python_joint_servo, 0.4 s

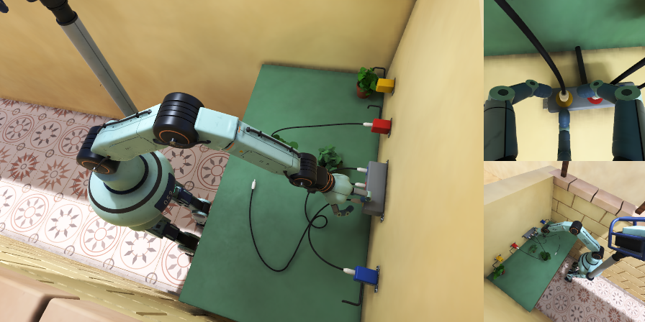R joints -6 49 77 -3 5 -50, 769 87 150, 69 8 -72, 35 83 42, 40, tips 0 -29 133, 25 14 133, -23 13 129. Torso joints 314. Base. Camera 637 -284 1043, -26 42 -87, 95 28 -15
arm.servo_j([-0.110, 0.863, 1.344, -0.044, 0.088, -0.874])
arm.gripper.move(0.040)
arm.move_thumb(0.000, -0.029, 0.133)
arm.move_index(0.025, 0.014, 0.133)
arm.move_middle(-0.023, 0.013, 0.129)
torso.move(0.314)
base.move(0.000, 0.000, 0.000)

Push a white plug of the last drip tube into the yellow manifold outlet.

arm.servo_j([-0.114, 0.833, 1.415, -0.131, 0.048, -0.786])
arm.gripper.move(0.044)
arm.move_thumb(0.000, -0.028, 0.133)
arm.move_index(0.025, 0.015, 0.132)
arm.move_middle(-0.027, 0.015, 0.133)
